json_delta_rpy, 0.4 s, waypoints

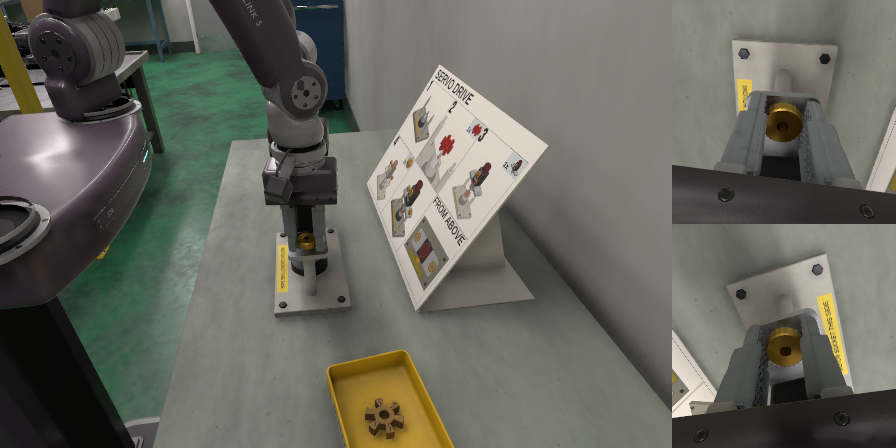R 386 -60 121, -1 0 -100, -99 15 1, 28. L 391 96 121, 0 0 -100, 99 -15 0, 29. Base. Camera 379 -579 489, 8 83 -55, 99 -12 -4

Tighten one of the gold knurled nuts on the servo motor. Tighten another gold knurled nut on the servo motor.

{"right": {"position": {"x": -3.4, "y": 2.3, "z": -0.8}, "rotation": {"roll": -0.4, "pitch": 0.0, "yaw": -43.6}, "grip": 0.00}, "left": {"position": {"x": 4.0, "y": -1.9, "z": 0.1}, "rotation": {"roll": 0.0, "pitch": 0.0, "yaw": -43.9}, "grip": 0.00}, "base": {"forward": 0.2, "left": -0.1, "turn_left": 0.0}}
